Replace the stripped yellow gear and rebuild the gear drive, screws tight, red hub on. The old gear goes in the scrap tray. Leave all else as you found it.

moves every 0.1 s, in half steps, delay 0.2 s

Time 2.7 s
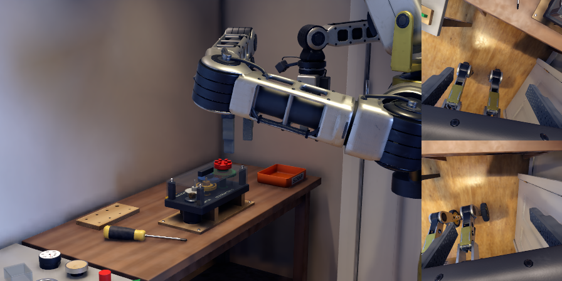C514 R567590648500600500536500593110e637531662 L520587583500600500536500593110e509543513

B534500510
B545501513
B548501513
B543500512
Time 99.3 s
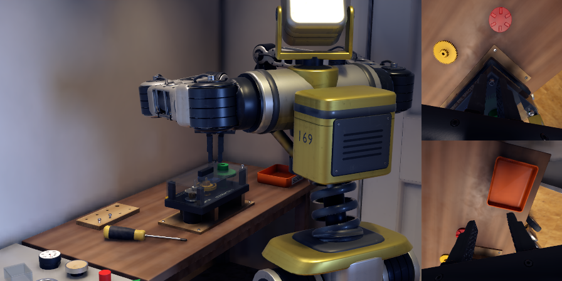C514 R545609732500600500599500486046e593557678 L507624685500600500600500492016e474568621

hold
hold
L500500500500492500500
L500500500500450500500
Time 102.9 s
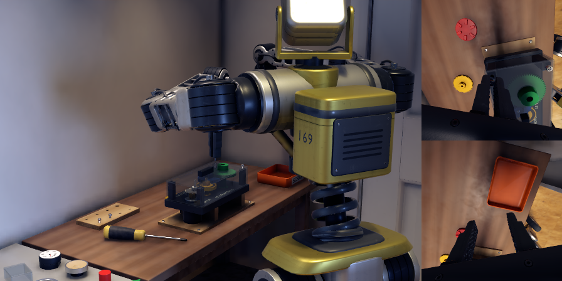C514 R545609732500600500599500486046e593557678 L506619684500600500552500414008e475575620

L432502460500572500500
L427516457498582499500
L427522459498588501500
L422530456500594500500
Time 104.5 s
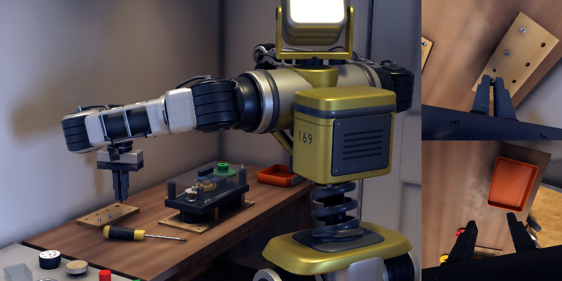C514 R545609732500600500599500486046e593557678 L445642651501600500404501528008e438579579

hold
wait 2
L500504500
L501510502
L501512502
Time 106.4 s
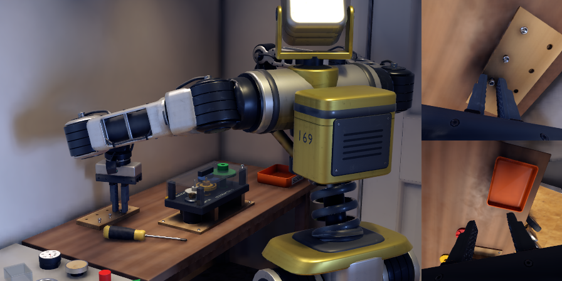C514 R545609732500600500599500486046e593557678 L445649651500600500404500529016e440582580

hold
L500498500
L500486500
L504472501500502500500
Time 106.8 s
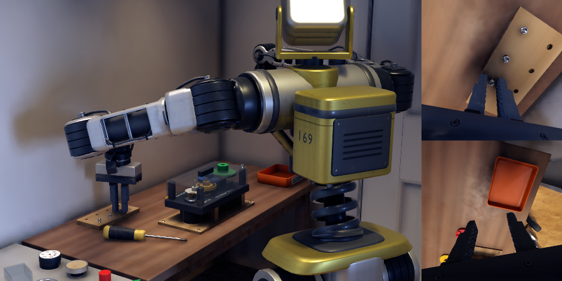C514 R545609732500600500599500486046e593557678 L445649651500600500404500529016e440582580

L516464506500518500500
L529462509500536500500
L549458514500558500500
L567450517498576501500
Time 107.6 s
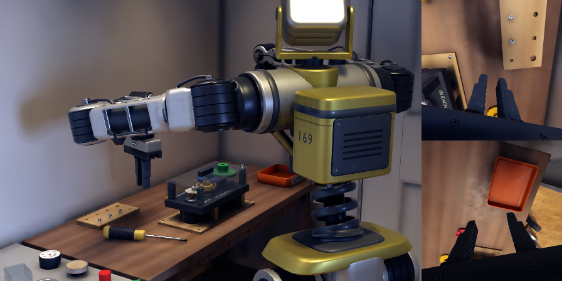C514 R545609732500600500599500486046e593557678 L465629657500600500453500588016e441574588

L587454524499600498500
L585468523499600498500
L585482523500600500500
L587488524500600500500
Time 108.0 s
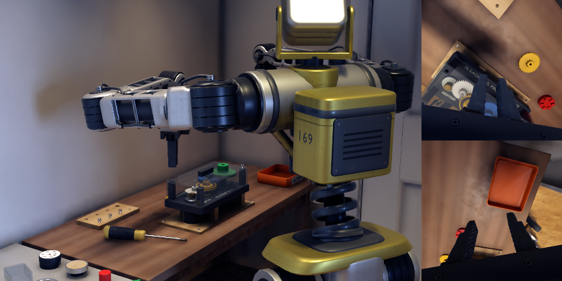C514 R545609732500600500599500486046e593557678 L484619662500600500528500596016e448569600

L587490524500600500500
L585490525500600500500
L587490524500600500500
L585490525500598500500
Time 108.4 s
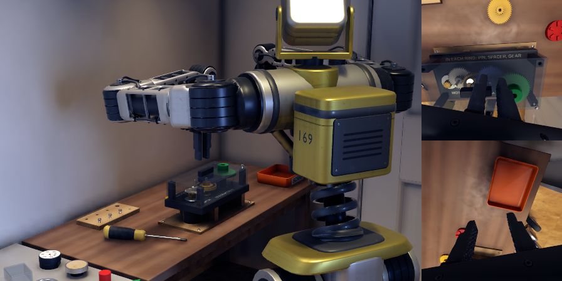C514 R545609732500600500599500486046e593557678 L503616667500600500587500550016e458567611

L578492523500592500500
L569494519500582500500
L549502514499562498500
L531510508499542498500
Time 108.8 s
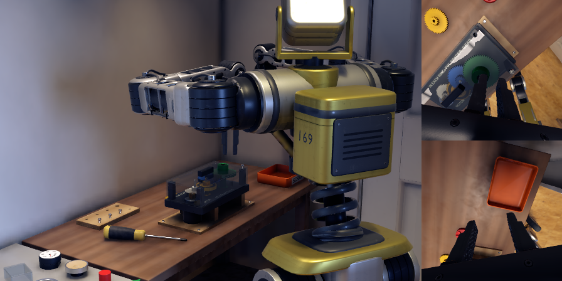C514 R545609732500600500599500486046e593557678 L521614672499600500598501482016e471565620

L518522506502522499500
L509528504
L502520501
L500506500
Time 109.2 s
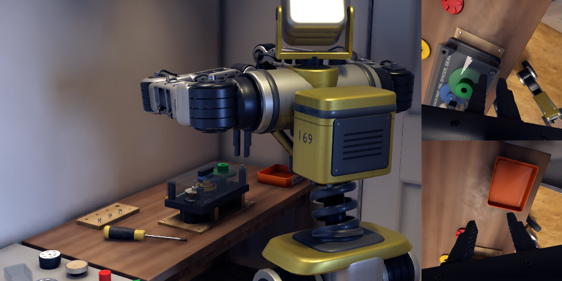C514 R545609732500600500599500486046e593557678 L526619673500600500593500463016e475566621

hold
hold
L500510500
L500520500
L499524498
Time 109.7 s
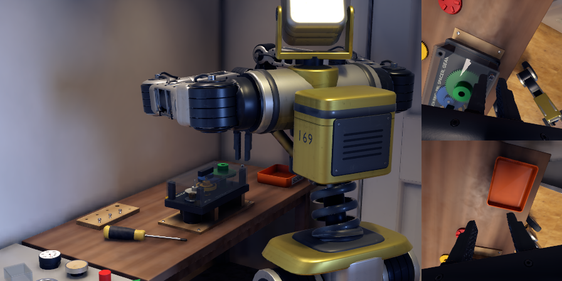C514 R545609732500600500599500486046e593557678 L526620673500600501593500463016e475567621

L500520500
L500512500
L500504500500500500484
hold
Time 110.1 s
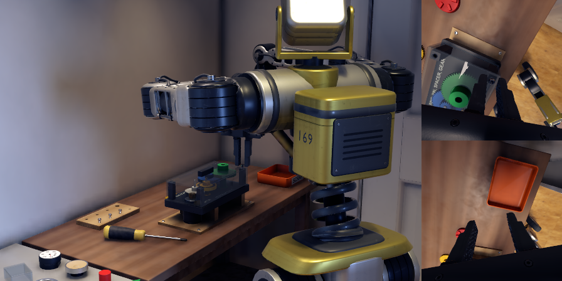C514 R545609732500600500599500486046e593557678 L526624673500600500593500463016e475569621

hold
hold
L500500500500492500500
L500500500500450500500
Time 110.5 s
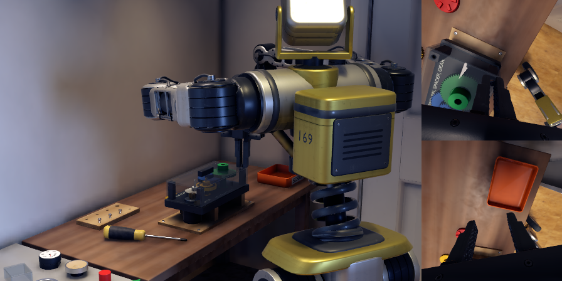C514 R545609732500600500599500486046e593557678 L526624673500600500593500463008e475569621

L500500500500406500500
L500500500500386500500
L500500500500382500500e501514498
L500500500500382500500
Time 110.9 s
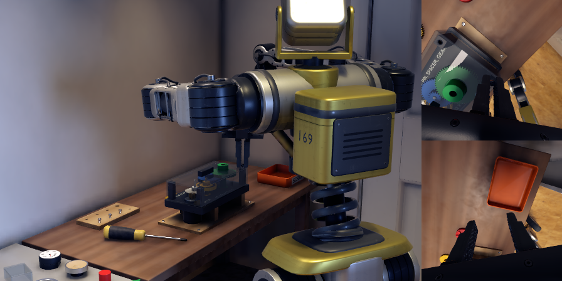C514 R545609732500600500599500486046e593557678 L526624673500600500599500511008e476570621

L500500500500384500500
L500500500500384500500
L498500501500382500500
L498500501500382500500
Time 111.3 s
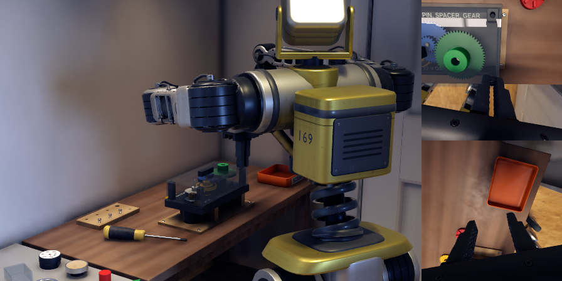C514 R545609732500600500599500486046e593557678 L526624673500600500554500584008e476573621

L498500501500382500500e501518496
L500500500500382500500
L500500500500382500500
L500500500500382500500
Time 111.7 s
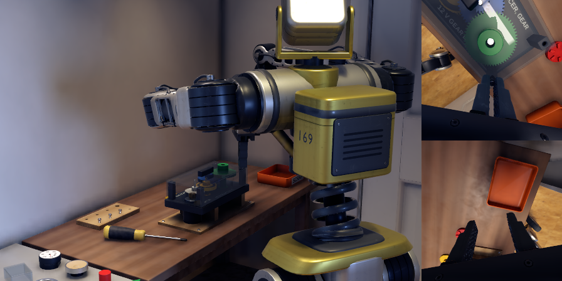C514 R545609732500600500599500486046e593557678 L526624673500600500468500595008e477576621

L499500498500382500500
L499500498500382500500
L499500498500382500500
L499500498500382500500e508520498
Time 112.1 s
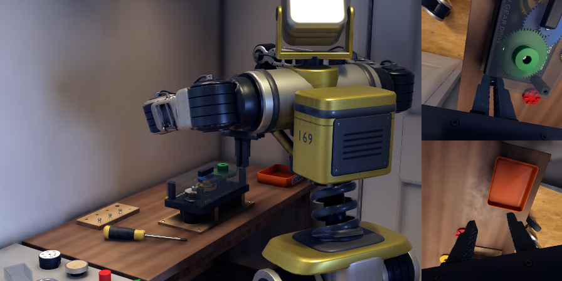C514 R545609732500600500599500486046e593557678 L526624673500600500406500534008e477578620

L499500498500382500500
L500500500500382500500e504508499
L500500500498382501500e500498500
L500498500500382500500
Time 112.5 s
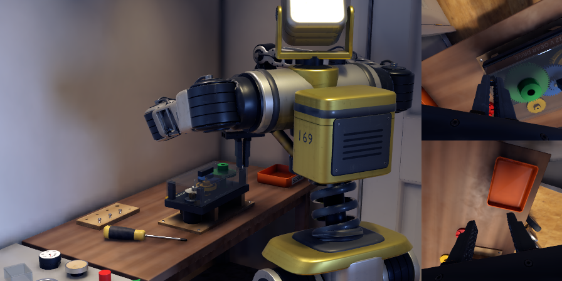C514 R545609732500600500599500486046e593557678 L526624673500600501415500447008e478582620

L500498500500384500500e500498500
L500498500499384498500
L500496500500390500500
L500498500500430500500
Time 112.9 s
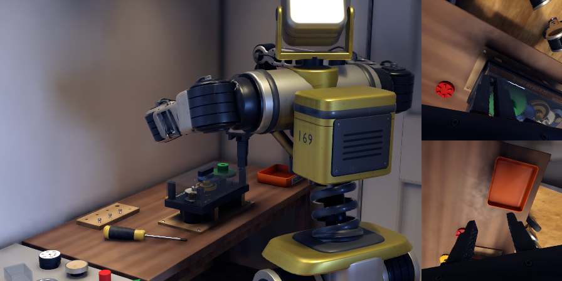C514 R545609732500600500599500486046e593557678 L525624673500600500487500401008e479582620

L500500500
hold
hold
L500486500
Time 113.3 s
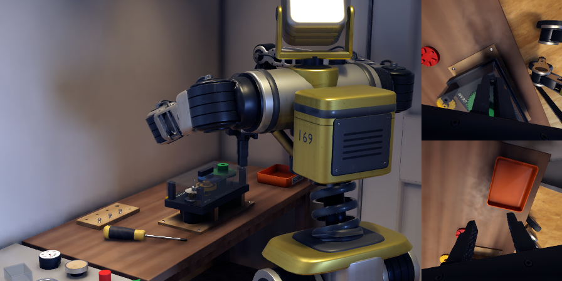C514 R545609732500600500599500486046e593557678 L525624673500600500529500404008e479583619

L496470499
L471462493500496500500e472472497
L439466489500492500500e444464484
L411478484500488500500
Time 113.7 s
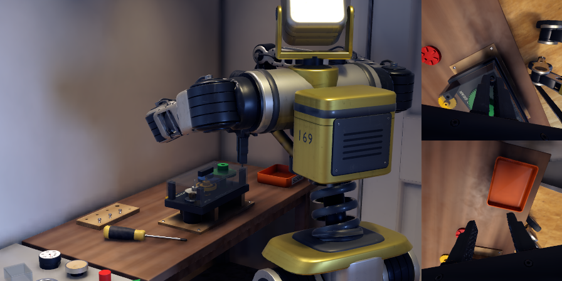C514 R545609732500600500599500486046e593557678 L525619673500600500529500404008e476579619

L393490481500486500500
L387500478498484501500
L386508476498484501500
L389520478500486500500
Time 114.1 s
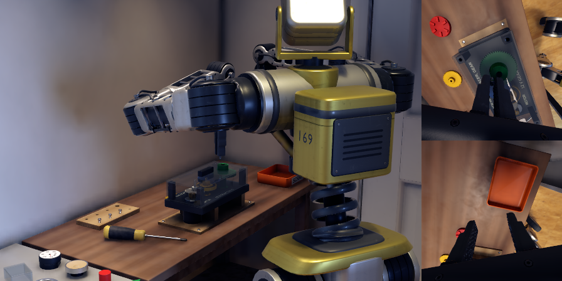C514 R545609732500600500599500486046e593557678 L504615669500600501538501408008e461577611

L393530481500488500500
L398546482500486500500
L400556481500486500500
L402560481500486500500
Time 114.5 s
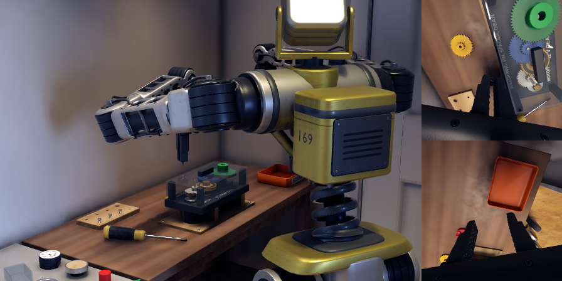C514 R545609732500600500599500486046e593557678 L480620665500600500548500412008e449579599

L404560482501488502500
L413562484501488502500
L426562487500490500500
L455552493500494500500
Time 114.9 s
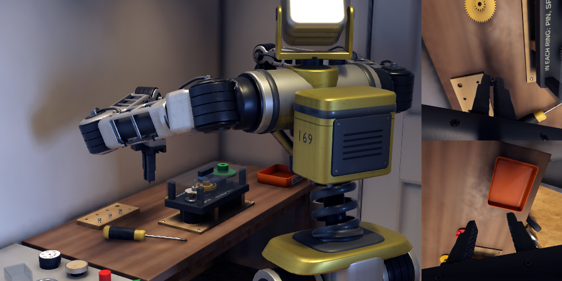C514 R545609732500600500599500486046e593557678 L458634661500600500557500418008e444583589

L482538496
L498520499
L500506500
hold
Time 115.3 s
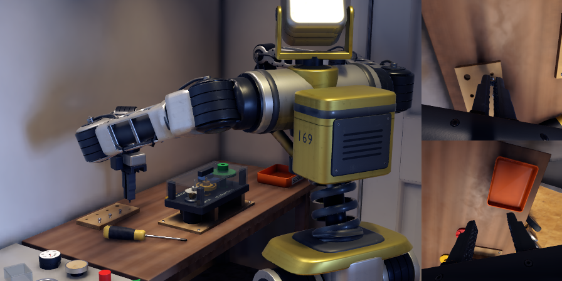C514 R545609732500600500599500486046e593557678 L450644659500600500560500420008e445586587

hold
L500502500
L500506500
L500510500
L500512500
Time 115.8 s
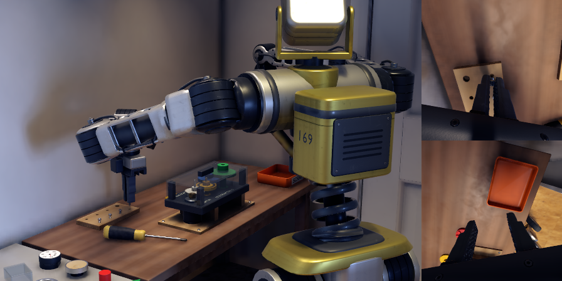C514 R545609732500600500599500486046e593557678 L450645659500600500560500420008e445586587

L500512500
L500512500
L500512500
L500508500
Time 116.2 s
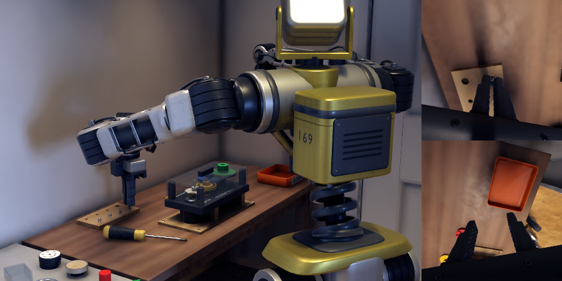C514 R545609732500600500599500486046e593557678 L450648659500600500560500420008e445587588

hold
hold
L500500500500500500510
L500500500500500500508
hold
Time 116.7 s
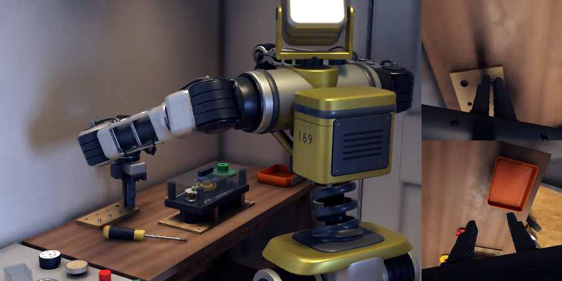C514 R545609732500600500599500486046e593557678 L450649659500600500560500420008e445587588

hold
hold
hold
hold
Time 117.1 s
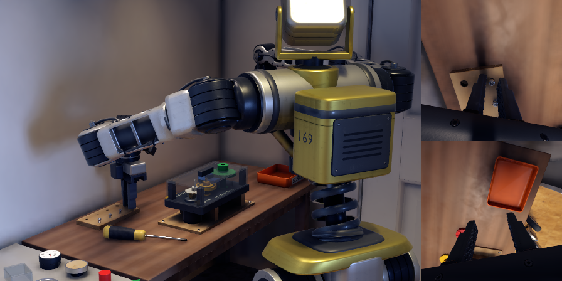C514 R545609732500600500599500486046e593557678 L450649659500600500560500420018e445587588

hold
hold
L502486499
L506470498500504500500
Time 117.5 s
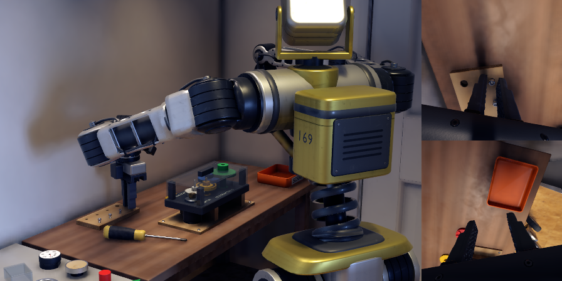C514 R545609732500600500599500486046e593557678 L450649659500600500560500420016e445587588

L516460500500524500500
L531458500500550500514
L548452500500574500500
L559448497500590500500
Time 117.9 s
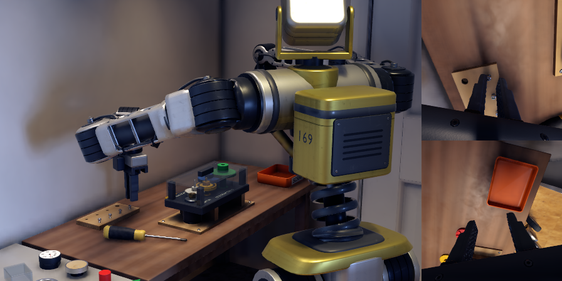C514 R545609732500600500599500486046e593557678 L453641659500600500543500410029e444584588

L565444497500598500500
L566444499500600500500
L566444499500602500500
L566446499498602501500
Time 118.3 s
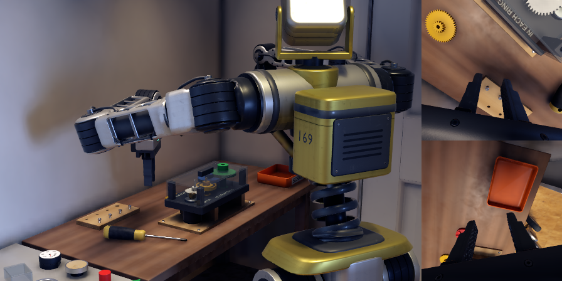C514 R545609732500600500599500486046e593557678 L467629659500600501473501404030e444579590

L566448499498600501500
L566452499499600498500
L565456497499600498500
L566458499500600500500
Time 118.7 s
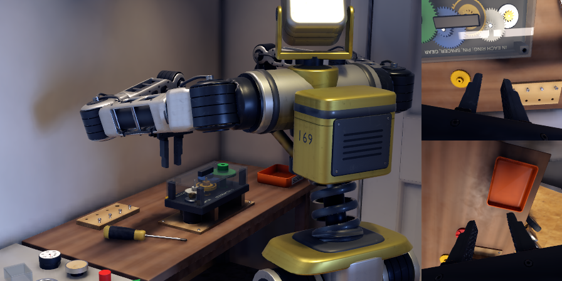C514 R545609732500600500599500486046e593557678 L482617658500600500413500451030e446574596

L566460499500600500500e519454534
L564462498500598500500e518452530
L553472498500586500500
L539488500499568498500
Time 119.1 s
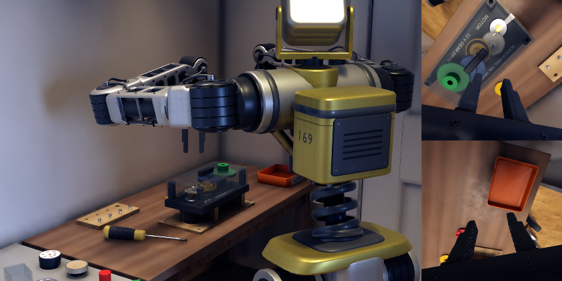C514 R545609732500600500599500486046e593557678 L496608658500600500403500524030e451566603

L523510500499538498500
L510524499500512500500
L504520499500502500500
L502506499
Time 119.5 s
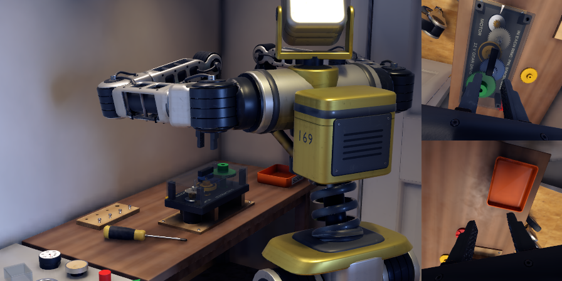C514 R545609732500600500599500486046e593557678 L502609657500600500416500554030e453566606

hold
hold
L501514502
L501532502
L500546500
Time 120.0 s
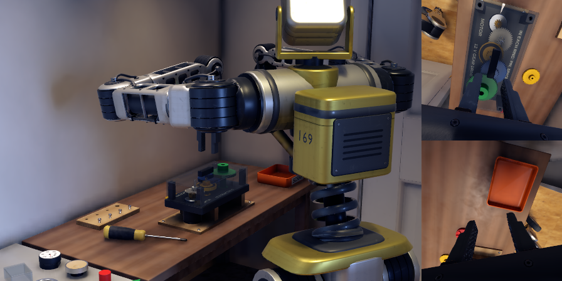C514 R545609732500600500599500486046e593557678 L502610657500600500416500554030e453567606

L498552501
L498548501
L500536500
L500518500
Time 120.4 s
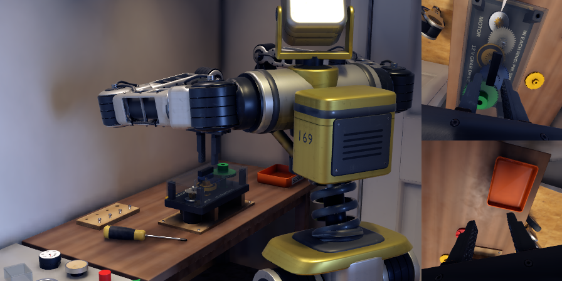C514 R545609732500600500599500486046e593557678 L502620658500600500416500554030e453572605

L500506500
hold
L500500500500500500470
hold
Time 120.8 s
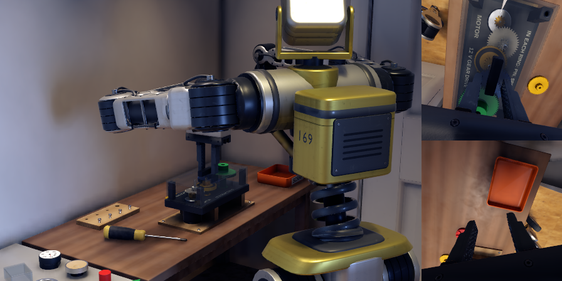C514 R545609732500600500599500486046e593557678 L502624658500600500416500554030e453573605

hold
hold
hold
hold
